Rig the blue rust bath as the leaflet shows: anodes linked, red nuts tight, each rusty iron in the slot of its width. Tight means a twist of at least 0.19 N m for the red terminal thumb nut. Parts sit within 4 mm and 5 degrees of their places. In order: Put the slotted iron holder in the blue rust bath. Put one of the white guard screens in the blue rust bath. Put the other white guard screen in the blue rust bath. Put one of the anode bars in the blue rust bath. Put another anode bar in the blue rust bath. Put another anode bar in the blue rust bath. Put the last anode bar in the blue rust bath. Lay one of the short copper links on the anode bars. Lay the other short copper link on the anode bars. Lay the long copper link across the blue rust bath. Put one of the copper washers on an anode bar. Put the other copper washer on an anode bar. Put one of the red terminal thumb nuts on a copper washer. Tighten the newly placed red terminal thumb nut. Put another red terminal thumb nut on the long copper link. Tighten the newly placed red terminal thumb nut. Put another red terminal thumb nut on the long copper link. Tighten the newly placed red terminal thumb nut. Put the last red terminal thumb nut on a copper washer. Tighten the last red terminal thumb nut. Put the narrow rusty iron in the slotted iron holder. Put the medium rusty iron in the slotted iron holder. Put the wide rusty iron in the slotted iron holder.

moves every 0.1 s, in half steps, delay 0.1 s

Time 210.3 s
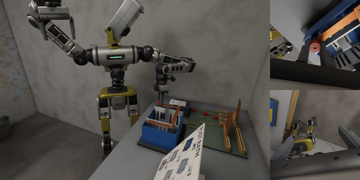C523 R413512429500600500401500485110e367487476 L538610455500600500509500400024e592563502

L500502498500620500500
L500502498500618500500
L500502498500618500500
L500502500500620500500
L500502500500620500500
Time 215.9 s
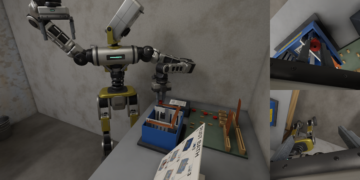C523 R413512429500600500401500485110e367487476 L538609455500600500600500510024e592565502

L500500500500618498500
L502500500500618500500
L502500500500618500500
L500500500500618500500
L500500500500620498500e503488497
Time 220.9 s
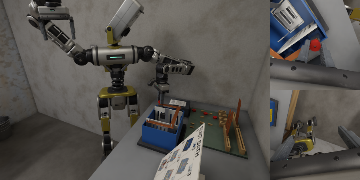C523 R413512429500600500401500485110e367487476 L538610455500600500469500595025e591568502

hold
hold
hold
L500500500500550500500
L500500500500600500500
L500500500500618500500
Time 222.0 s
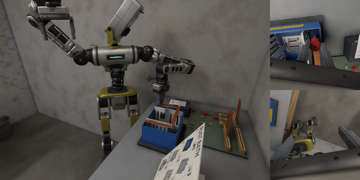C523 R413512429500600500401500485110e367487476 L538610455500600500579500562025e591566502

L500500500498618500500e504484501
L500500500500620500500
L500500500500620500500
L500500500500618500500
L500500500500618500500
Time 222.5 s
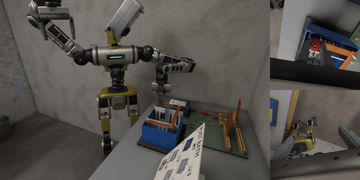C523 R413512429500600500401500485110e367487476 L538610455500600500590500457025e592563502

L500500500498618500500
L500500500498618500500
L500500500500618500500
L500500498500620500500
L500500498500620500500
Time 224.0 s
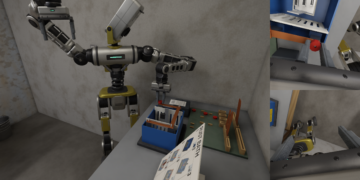C523 R413512429500600500401500485110e367487476 L538610455500600500413500550024e593560502

hold
hold
hold
L500500502500490500500
L500500502500450500500
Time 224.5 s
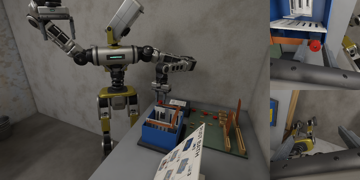C523 R413512429500600500401500485110e367487476 L538610455500600500417500556036e593560502

L500500500500406500500
L500500500500386500500
L500500500500382500500e500498498
L500500500500382502500
L500500500500382502500
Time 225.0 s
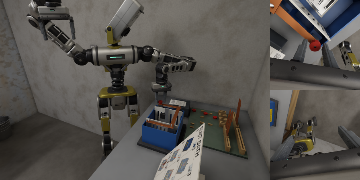C523 R413512429500600500401500485110e367487476 L538610455500600500402500479036e592561502

L500500500500382500500
L500500500500382500500
L500500500500382500500
L500500500500382500500
L500500500500380500500
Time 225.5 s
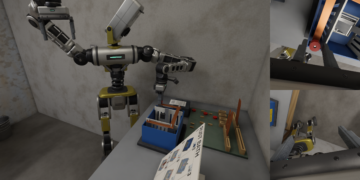C523 R413512429500600500401500485110e367487476 L538610455500600500475500403036e592562502

L500500500500380500500
L500500500500382500500
L500500500500382500500
L500500500500382500500
L500500500500382500500
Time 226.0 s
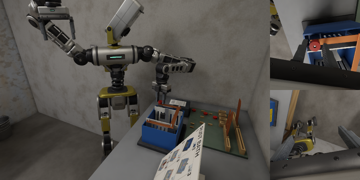C523 R413512429500600500401500485110e367487476 L538610455500600500576500435036e592564502

L500500500500382500500
L500500500500382500500e500500500
L500500500500382500500
L500500500500382500500
L500500500500382500500
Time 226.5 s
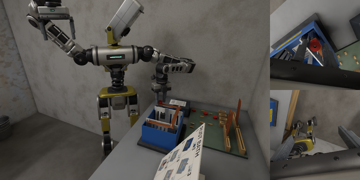C523 R413512429500600500401500485110e367487476 L538610455500600500592500539036e592564502

L500500500500382500500
L500500500500380500500
L500500500500384500500
L500500500500396500500
L500500500500414500463
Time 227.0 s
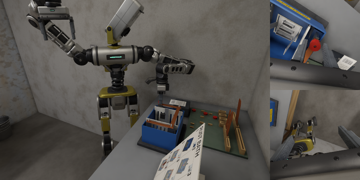C523 R413512429500600500401500485110e367487476 L538610455500600500506500600036e591567503

L500500500500450500500
hold
hold
hold
hold
L500500500500548500500
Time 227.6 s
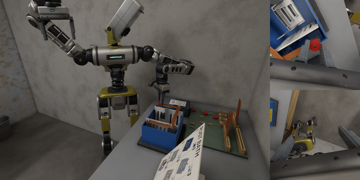C523 R413512429500600500401500485110e367487476 L538610455500600500466500594025e591568503

L500500500500598500500
L500500500500618500500
L500500500500618500500
L500500500500618500500
L500500500500618500500
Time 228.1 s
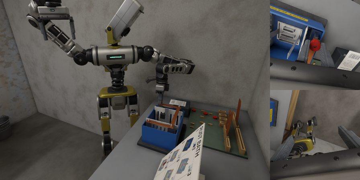C523 R413512429500600500401500485110e367487476 L538610455500600500544500590025e591566503

L500502500500618500500
L500502500500618500500
L500502500500618500500
L500502500498620500500
L500502500498620500500
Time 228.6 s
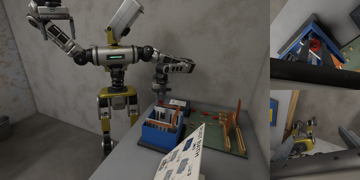C523 R413512429500600500401500485110e367487476 L538610455500600500600500501025e592565502

L500502500498618500500
L500502500500618500500
L500502500500618498500
L500502500500618500500
L500502498500620500500
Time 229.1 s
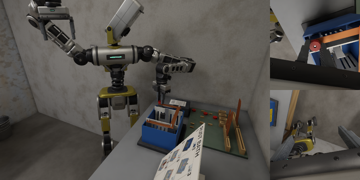C523 R413512429500600500401500485110e367487476 L538610455500600500545500411025e592563502

L500502498498620500500
L500502500498618500500
L500502498498618500500
L500502498500618500500
L500502498498618500500
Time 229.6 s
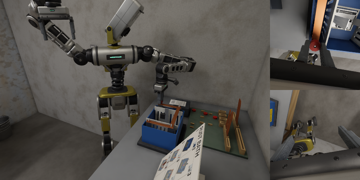C523 R413512429500600500401500485110e367487476 L538610455500600500439500420025e592562502

L500502498498620500500e504488501
L500502498500620500500
L500502498500616500500
L500502498500604502500
L500502498500584502500
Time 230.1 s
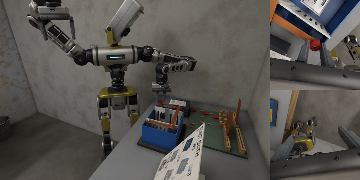C523 R413512429500600500401500485110e367487476 L538610455501600500402501519025e593560501

L500502500498548500500
L500502500498518500512
hold
hold
hold
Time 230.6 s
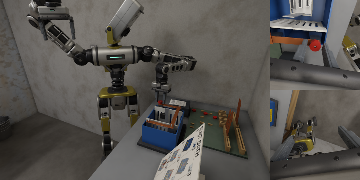C523 R413512429500600500401500485110e367487476 L538610455500600500417500556037e593560502

L500498500500490500500
L500498500500450500500
L500500498500406500500
L500502500500386500500
L500500500500382500500
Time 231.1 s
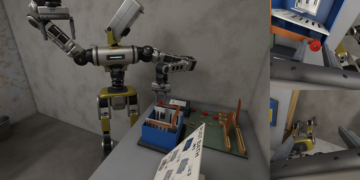C523 R413512429500600500401500485110e367487476 L538610455500600500403500523037e593560502

L500500500500382500500
L500500500500382502500
L500500500500382500500
L500500500500382500500
L500500500500382500500
